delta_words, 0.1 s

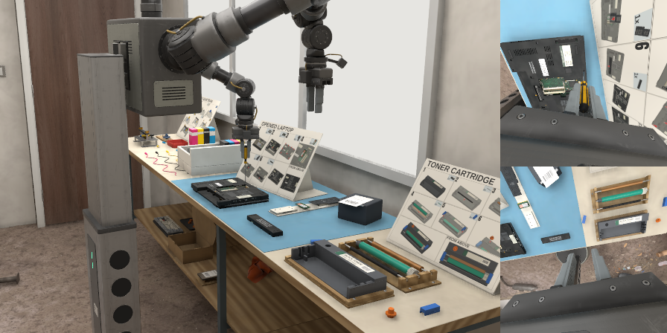R 194 216 1611, 0 100 0, 48 0 -88, 30. L -19 502 2242, 0 100 0, 99 0 15, 14. Base. Camera 1457, 0 24 97, 100 0 0

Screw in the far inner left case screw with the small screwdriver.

R right 1 away 1 tipaway 0 L left 1 down 3 cw 31 close 14 B500500500
